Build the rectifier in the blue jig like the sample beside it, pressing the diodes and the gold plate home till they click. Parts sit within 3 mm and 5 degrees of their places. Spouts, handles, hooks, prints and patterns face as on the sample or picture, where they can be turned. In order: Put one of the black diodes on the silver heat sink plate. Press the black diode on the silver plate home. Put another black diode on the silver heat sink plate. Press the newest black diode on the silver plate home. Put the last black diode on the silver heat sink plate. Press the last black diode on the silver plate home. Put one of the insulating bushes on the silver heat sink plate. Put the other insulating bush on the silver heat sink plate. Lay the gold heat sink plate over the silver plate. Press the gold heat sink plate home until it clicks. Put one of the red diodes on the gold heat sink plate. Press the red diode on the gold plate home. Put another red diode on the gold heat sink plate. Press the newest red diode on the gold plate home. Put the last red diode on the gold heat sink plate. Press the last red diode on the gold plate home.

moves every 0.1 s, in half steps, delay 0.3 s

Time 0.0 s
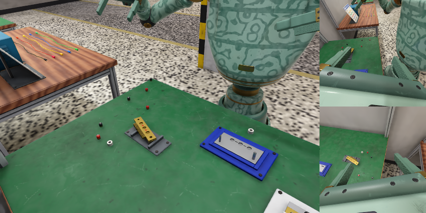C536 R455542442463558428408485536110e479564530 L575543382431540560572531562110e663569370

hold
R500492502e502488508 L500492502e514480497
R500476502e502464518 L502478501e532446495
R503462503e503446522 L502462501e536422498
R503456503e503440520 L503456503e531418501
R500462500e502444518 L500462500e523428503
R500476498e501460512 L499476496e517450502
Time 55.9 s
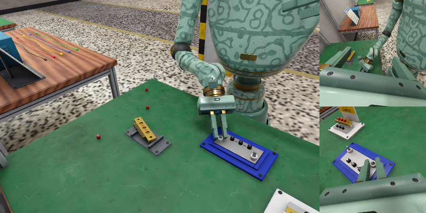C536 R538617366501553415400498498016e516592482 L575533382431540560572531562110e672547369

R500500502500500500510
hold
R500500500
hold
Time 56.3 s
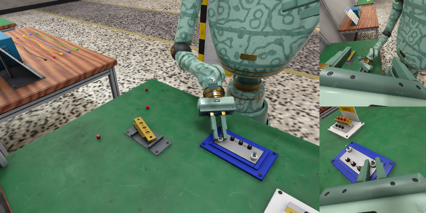C536 R538618365501553415400498498016e516592482 L575533382431540560572531562110e672547369

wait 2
R500490500
R498480500
R493470504
R479464507500498500534e481496505
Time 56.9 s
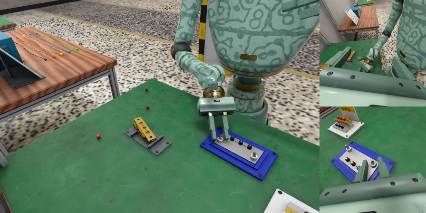C536 R538618365501553415400498498026e516592482 L575533382431540560572531562110e672547369

R452472515502494500500
R427486523502488500500
R408494530502480500500
R401498532502476500500
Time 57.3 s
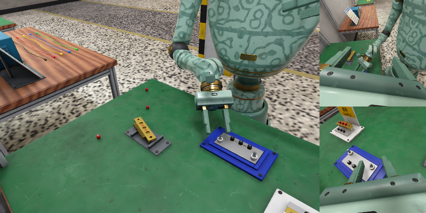C536 R535611367502553415400499497060e514591482 L575533382431540560572531562110e672547369

R401498532502474500500e358392517
R403498531502476501500e366372505
R420500525502484501500e405392500
R444502517502490500500e446424496
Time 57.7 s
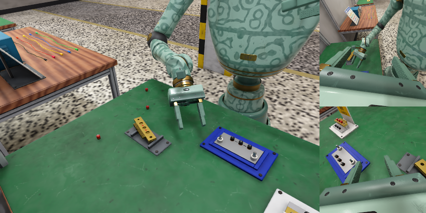C536 R515610373515555417402499482060e490580487 L575533382431540560572531562110e672547369

R462500513502490500500e466442494
R464498513500490500500e469444491
R468500512500490500500e465428475
R467500510502492500500e466410459
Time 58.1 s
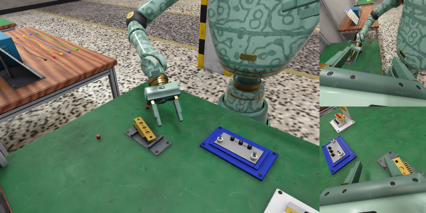C536 R499610378524556421405499470060e468555488 L575533382431540560572531562110e672547369

R463500511502492500500e474402449
R460502514500492502500e483410446
R462502515502492501500
R462502513502492501500
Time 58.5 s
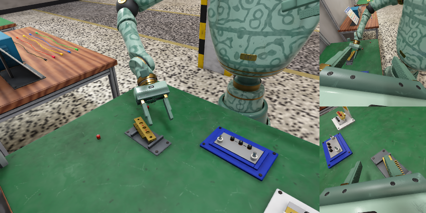C536 R491610380529556422407499464060e461538480 L575533382431540560572531562110e672547369

R460504515502490501500
R455504517502490501500e501476479
R462506515502490500500e502490489
R476508510502492500500e502502491
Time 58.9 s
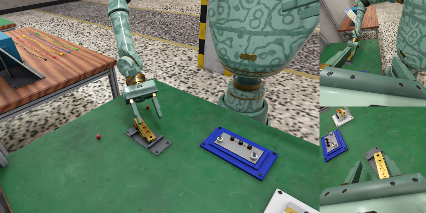C536 R484611383533556424409498458060e460527473 L575533382431540560572531562110e672547370

R489506505
hold
hold
R502502500
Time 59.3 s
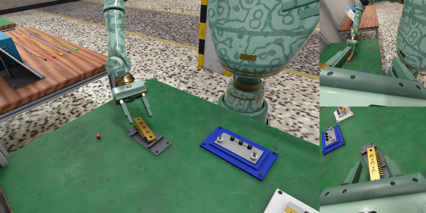C536 R476612385538557428412499453060e460524470 L575533382431540560572531562110e672547369

R503506495
R505512488
R509518486e505528495
R509522486498500500500
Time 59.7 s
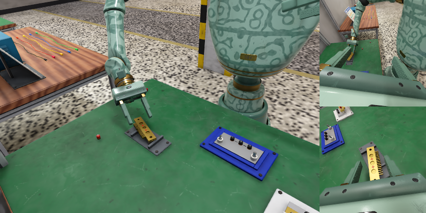C536 R476613385538557428412499453060e460524470 L575533382431540560572531562110e672547369

R504520491
R503514493
R501508498e501516506
R502504500
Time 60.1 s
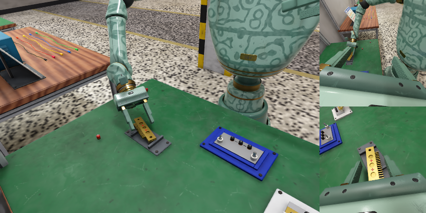C536 R478617382538557427412499452060e462529468 L575533382431540560572531562110e672547369

R499502502
hold
hold
R500498500500500500460
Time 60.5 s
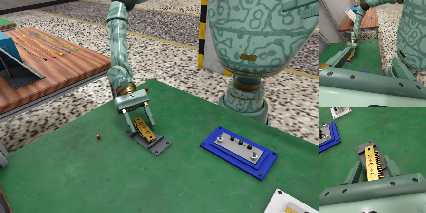C536 R478619381538557427412498453060e462532468 L575533382431540560572531562110e672547369

R500498500500500500460
R500500502500500500460
R500500502500500500462
hold
hold
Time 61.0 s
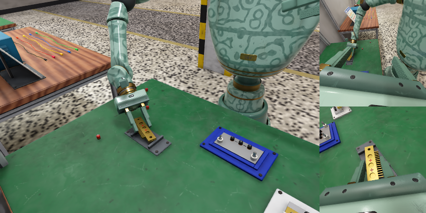C536 R478619381538557427412499453038e462532468 L575533382431540560572531562110e672547369

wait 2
R500492500
R502484500
R512470497e493488514
R523460493500498500500e492484518
R541458484500496500500
R560462478500492500500
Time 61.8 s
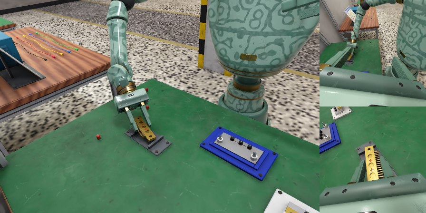C536 R478617382538557427412499453038e462531469 L575533382431540560572531562110e672547369

R581472469500488500500
R598482464500486498500
R606490463500486498500
R606494463500486500500
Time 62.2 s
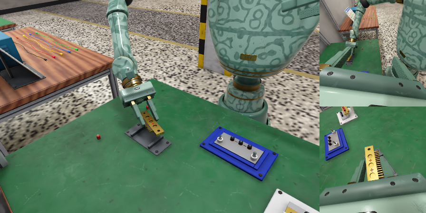C536 R487609378540557429413498450038e461528470 L575533382431540560572531562110e672547369

R606496463500486500500
R606496461500486500500
R604498463500484500500
R602500464500486500500
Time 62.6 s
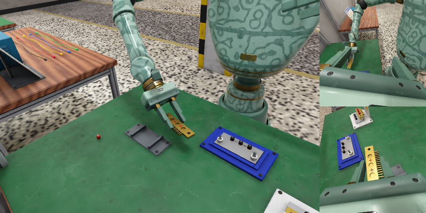C536 R509607370548557433419499441038e465529459 L575533382431540560572531562110e672547369

R591500468500488500500
R578502473500490500500
R563504479498492500500
R548508485498494500500
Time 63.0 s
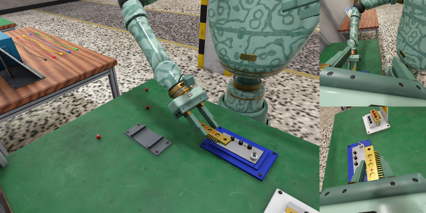C536 R535607360556557440427499432038e477531441 L575533382431540560572531562110e672547369

R530508489500496500500
R515506494500496500500
R506504501500498500500
hold
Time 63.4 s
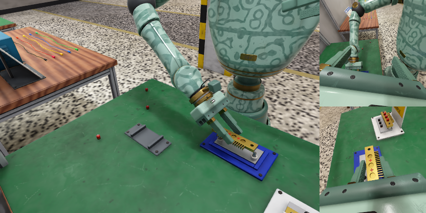C536 R546608356559557443431498428038e483533436 L575533382431540560572531562110e672547369

hold
R500498500
hold
hold
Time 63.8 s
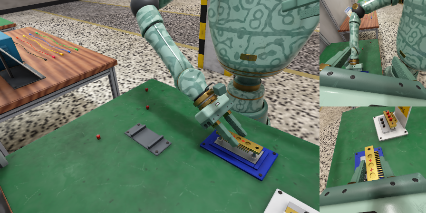C536 R548609355559557444432499427038e485534434 L575533382431540560572531562110e672547369

R500502502
R500506502
R499508504
R500506502
R500506502
R500506502
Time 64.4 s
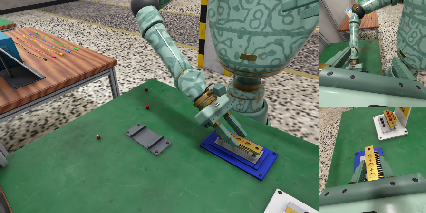C536 R548610355559558444432499427038e485535434 L575533382431540560572531562110e672547369

R500506500
R500508500
R500510502
R500510502
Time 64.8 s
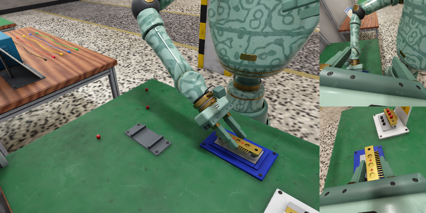C536 R548612356559557444432499427038e485536434 L575533382431540560572531562110e672547369

R500508502
R500506502e505502497
R500506500
hold
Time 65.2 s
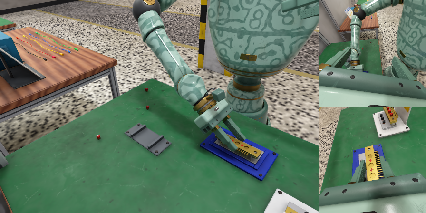C536 R548614355559557444432499427038e486538434 L575533382431540560572531562110e672547369

R500500502
hold
hold
R500500502500498500510
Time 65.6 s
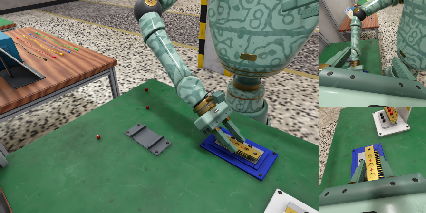C536 R548615355560557444432499427038e486538434 L575533382431540560572531562110e672547369

R500500502500500500508
hold
R500498500500500500500
R500496500
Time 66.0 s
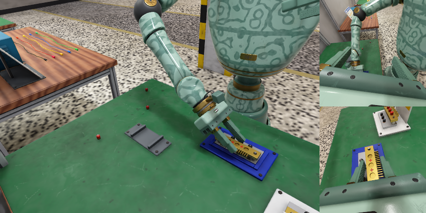C536 R548615356560557444432498426048e486538434 L575533382431540560572531562110e672547370

R500492500
R500488500
R500486500
R500486502500500500463
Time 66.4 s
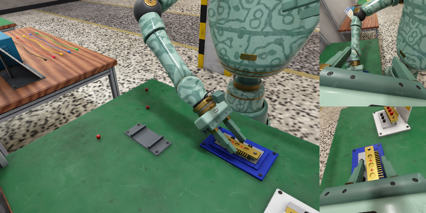C536 R548615355560557444432499426046e486538434 L575533382431540560572531562110e672547369

R501490506
R502496508
R502500508
R501504506
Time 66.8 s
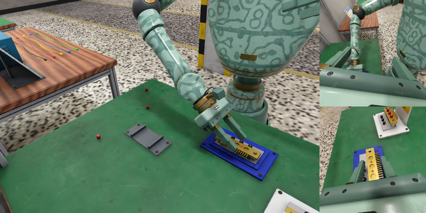C536 R548612356560557444432499427028e486536434 L575533382431540560572531562110e672547369

R501506504
R500510502
R500514502
R500518502
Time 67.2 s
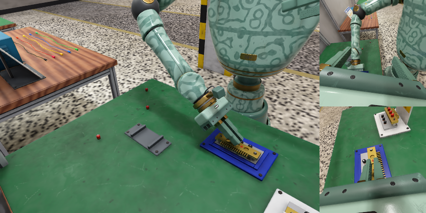C536 R549613357560557444432499426008e485536435 L575533382431540560572531562110e672547369

R499526502
R497534503
R497538503
R497542505
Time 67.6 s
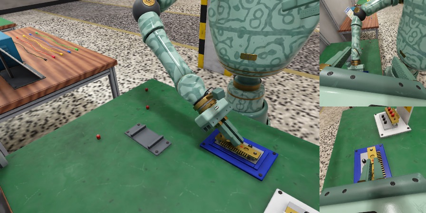C536 R549614357561556443432498426008e485538435 L575533382431540560572531562110e672547370

R499502496500500500500
L500500498
hold
hold
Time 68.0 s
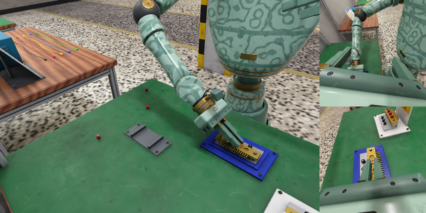C536 R548614356561553442432497426008e484541437 L575533382431540560572531562110e672547370

hold
R498496500502500501500
R494486501
R481476505502502500500
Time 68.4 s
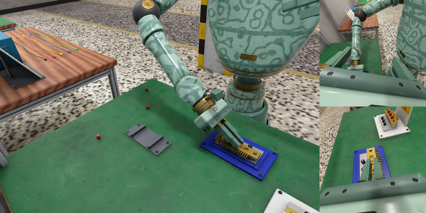C536 R549614356561554442432498426008e485541437 L575533382431540560572531562110e672547370

R460472512500506500526
R436478515500514500500
R417488515500524500500
R410494517500532500500
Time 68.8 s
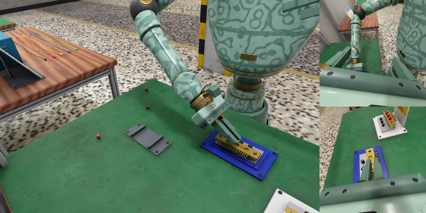C536 R546611357560555442431498427008e483537437 L575533382431540560572531562110e672547370

R410498519500538500500
R410498519500538500500
R408500520500538500500
R408500518498538500500e483542578
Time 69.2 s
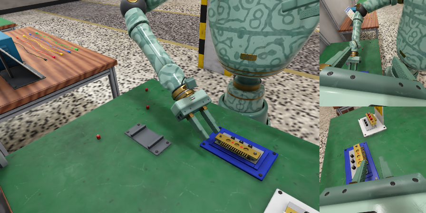C536 R528608360548555431418498442034e473537449 L575533382431540560572531562110e672547370

R408500518498540500500e491542574
R408500520500540500500e495532565
R408500520500538500500e499526556
R408500520500538500500e501522547
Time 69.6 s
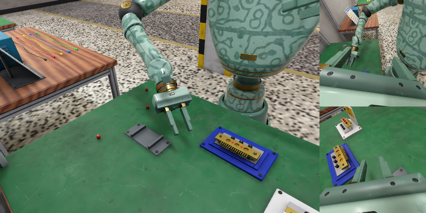C536 R507608364526554420405498468034e467545466 L575533382431540560572531562110e672547370

R410500519500540500500e501518539
R410500519498540500500
R410500517498538500500
R408500520500538500500
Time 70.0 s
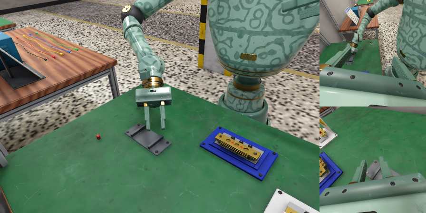C536 R487608369501554416400499498034e467551478 L575533382431540560572531562110e672547370

R408502520500540500500
R408506520500540500500
R412508519500538500500
R418514517500536500500
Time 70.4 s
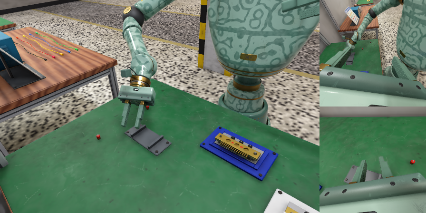C536 R467608373477554419404499527034e467553484 L575533382431540560572531562110e672547370

R426520517500534502500
R442524514500528502500
R459524510500522500500
R475520506500514500500
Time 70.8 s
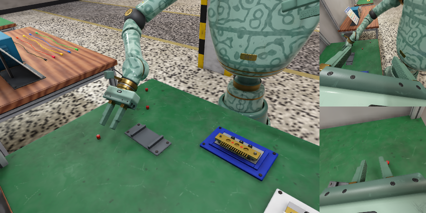C536 R448611377456554428415500552034e468555485 L575533382431540560572531562110e672547370

R487512505500508500500
R495504503
R498500500500502500500
hold
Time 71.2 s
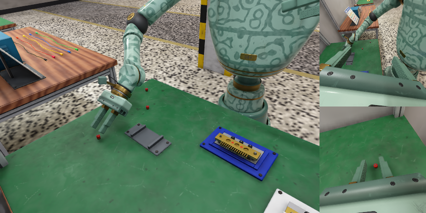C536 R439616379446554435423500564034e471559482 L575533382431540560572531562110e672547370

hold
R500504500
R500510498
R500518498
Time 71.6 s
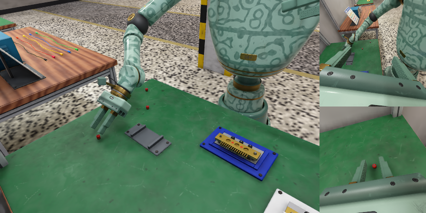C536 R439616379445554436424500565034e471560482 L575533382431540560572531562110e672547370

R498520499
R498518499
R500514498
R500508500
